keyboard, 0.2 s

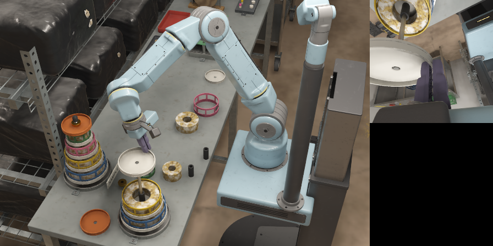R -151 1098 1091, 27 95 -16, 54 -1 84, 2. Base. Camera 1382, -2 68 74, 100 3 0

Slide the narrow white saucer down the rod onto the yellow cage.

> f17 x2
